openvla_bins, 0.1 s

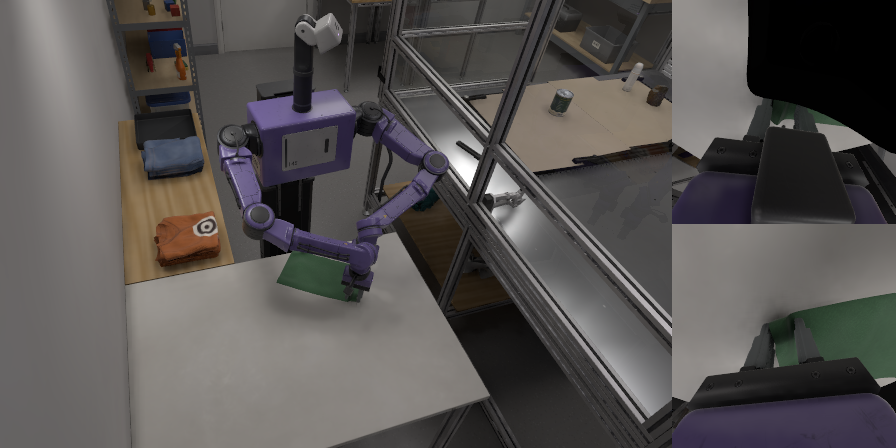R 59 244 1634, -12 70 71, -96 -25 9, 31. L 85 162 1720, -11 70 70, -96 -25 9, 34. Base. Camera 1329, 7 -71 -70

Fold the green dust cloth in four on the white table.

127 128 128 128 128 128 67 127 128 128 128 128 128 76 128 128 128
